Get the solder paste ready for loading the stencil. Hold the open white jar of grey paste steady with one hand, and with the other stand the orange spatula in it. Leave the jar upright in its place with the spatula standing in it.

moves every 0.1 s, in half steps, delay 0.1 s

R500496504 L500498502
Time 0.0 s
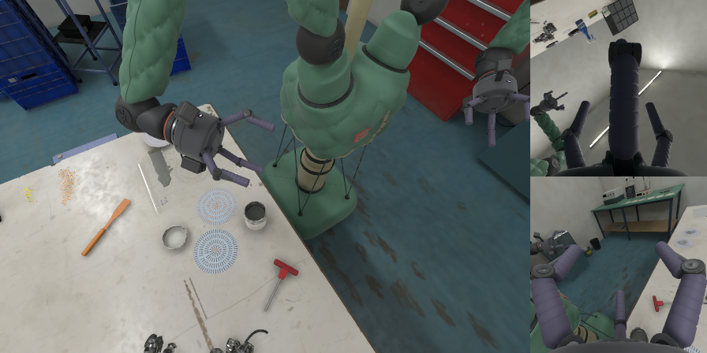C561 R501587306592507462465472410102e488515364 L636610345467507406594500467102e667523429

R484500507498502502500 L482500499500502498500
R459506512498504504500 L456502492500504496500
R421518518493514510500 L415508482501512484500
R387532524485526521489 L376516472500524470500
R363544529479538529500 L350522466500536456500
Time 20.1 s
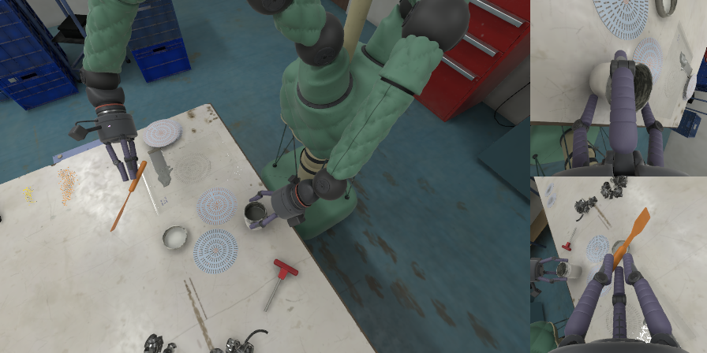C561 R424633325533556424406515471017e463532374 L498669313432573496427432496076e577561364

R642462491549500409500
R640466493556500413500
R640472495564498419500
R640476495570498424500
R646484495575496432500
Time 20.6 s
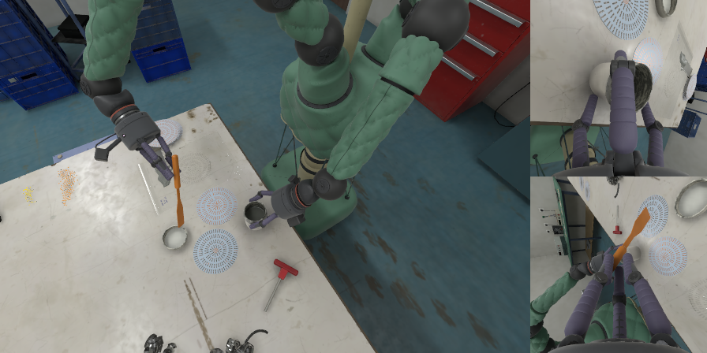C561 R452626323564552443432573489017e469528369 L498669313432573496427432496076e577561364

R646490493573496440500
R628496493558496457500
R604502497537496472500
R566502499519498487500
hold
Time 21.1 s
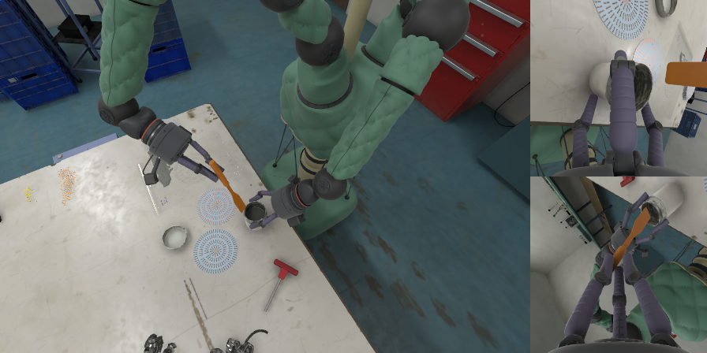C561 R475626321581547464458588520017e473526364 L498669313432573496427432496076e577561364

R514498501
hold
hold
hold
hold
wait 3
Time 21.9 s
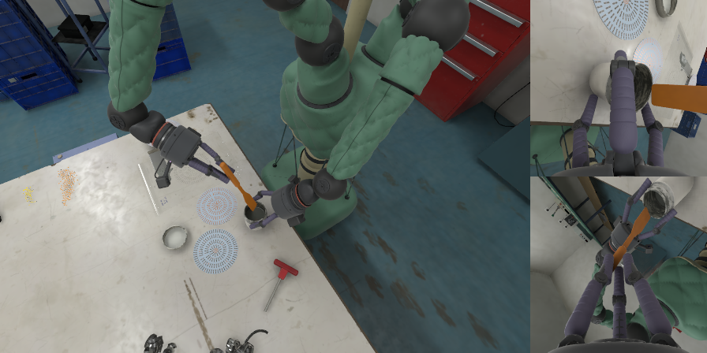C561 R480626321582546466459588523017e474525363 L498669313432573496427432496076e577561364

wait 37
R504512502498500498500
R506532502498500496500
R506552502496500492500
R502566502493500488500
R502574502491500484500
R500576502491500484500
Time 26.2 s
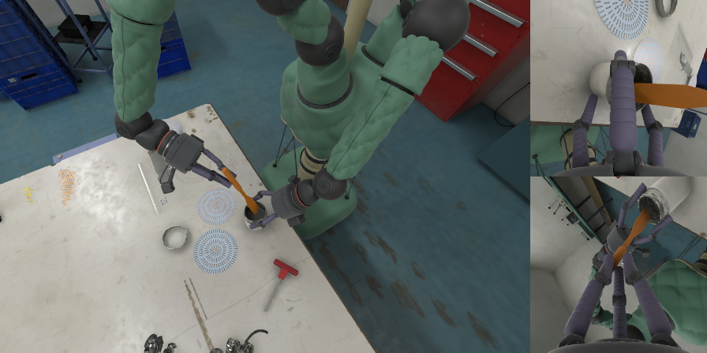C561 R480635321584542466464591521017e468535360 L498669313432573496427432496076e577561364

R502570504491502484500
R500564504491502486500
R500554504493502488500
R500546502495500490500
R502536502496500494500
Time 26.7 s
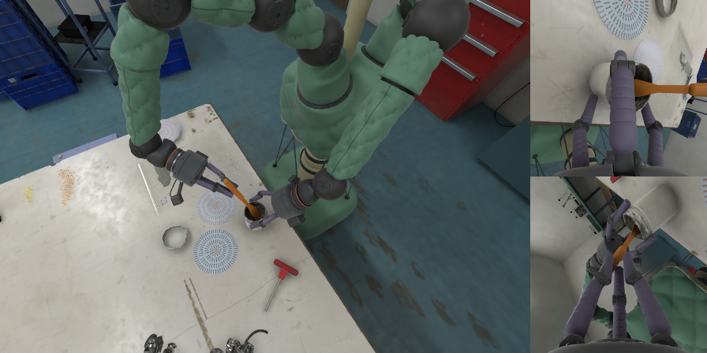C561 R480648321588531463474595516017e459550357 L498669313432573496427432496076e578561364

R502526502498500496500
hold
hold
hold
hold
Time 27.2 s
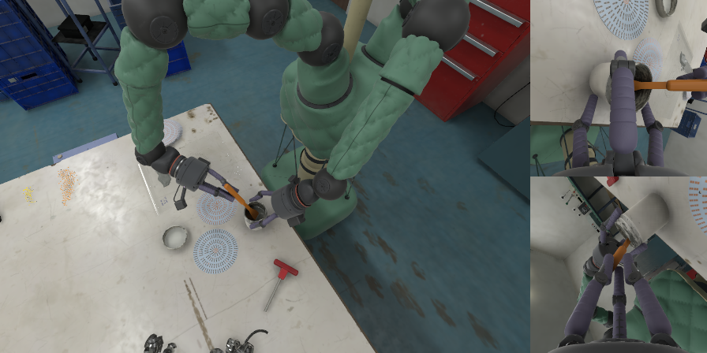C561 R480653321588528463476596515017e458555357 L498669313432573496427432496076e577561364

hold
hold
R500498504500500500517
hold
hold
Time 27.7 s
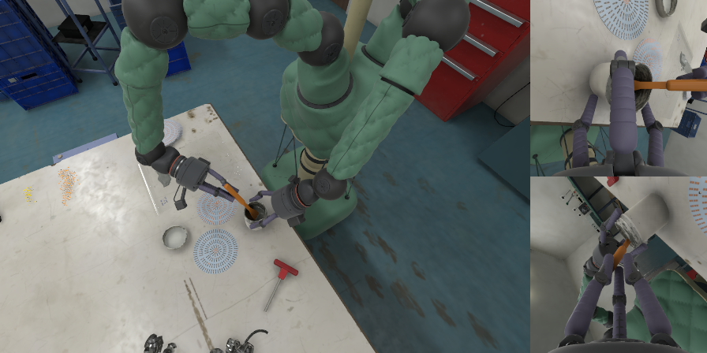C561 R480653321588528462476596515017e458555357 L498669313432573496427432496076e577561364

hold
hold
R502496502
R500496502500498500508 L500500502500500500526
R490492507
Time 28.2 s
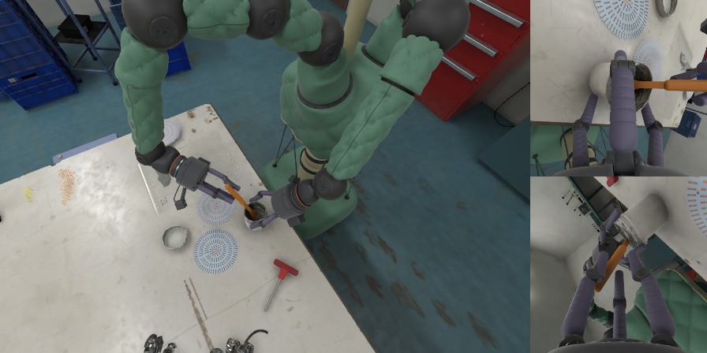C561 R480653321588528462476596515036e458555357 L498669313432573496427432496076e577561364

R475488513500500500515 L502498502
R455478522
R437470529500500502528 L504492504
R426456536502500508500 L514480503
R422446538503502516517 L526466505
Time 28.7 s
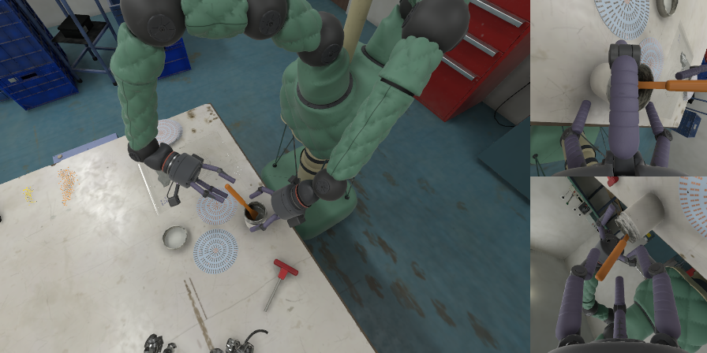C561 R473650324588528463476596515070e456553360 L498669313432573496427432496102e578561364

R428434534505502526500 L546444504
R437428529508502534500 L562424507e546430504
R451426525508502530500 L570408506
R463432520507502522500 L571404508
R477452513 L562410507500500500500
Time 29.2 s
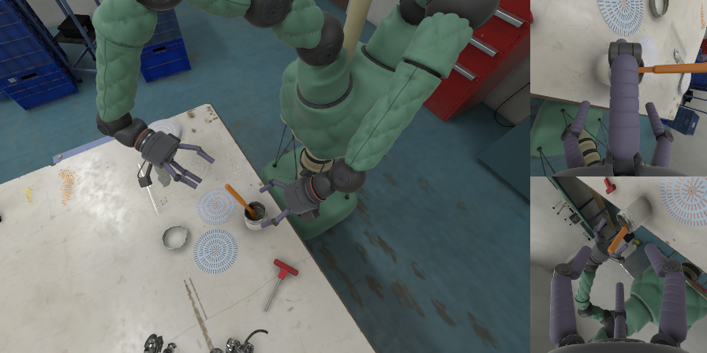C561 R460637330581545463460589519080e462538366 L508657314432573496427432496102e587547366

L550422507
R496488504500500502500 L532446504
L518470503
hold
hold
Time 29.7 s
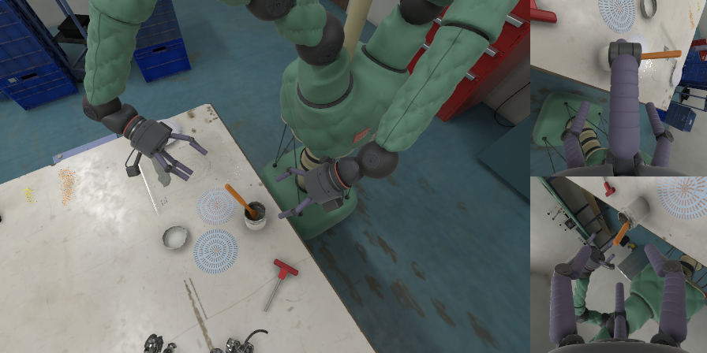C561 R457633331579548463456588521080e463536367 L516645315432573496427432496102e593539369

hold
hold
hold
hold
hold
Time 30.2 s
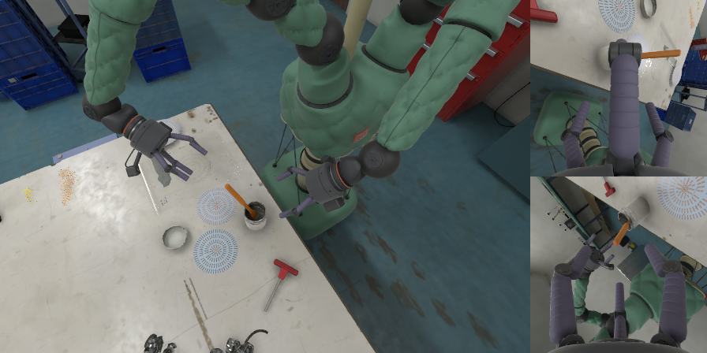C561 R457633331579548463456588521080e463535367 L517645315432573496427432496102e593539369

hold
hold
hold
hold
hold
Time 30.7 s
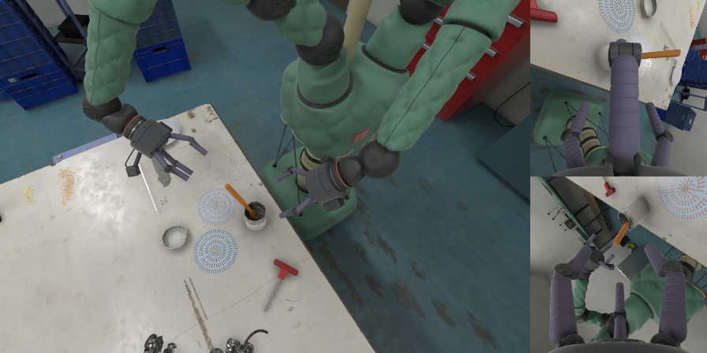C561 R457633331579548463456588520080e463536367 L517645315432573496427432496102e593539368

hold
hold
hold
hold
hold
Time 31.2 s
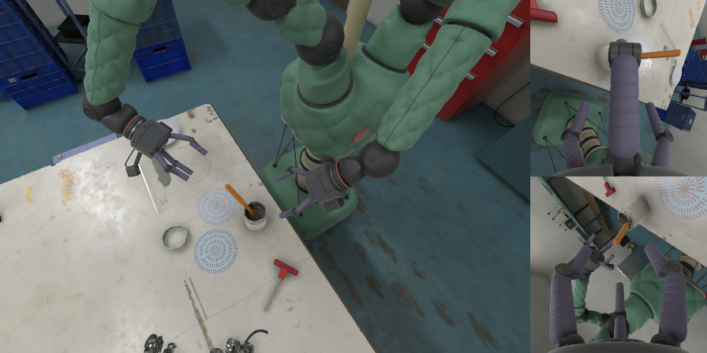C561 R457633331579548463456588521080e463536367 L517645315432573496427432496102e593539368

done
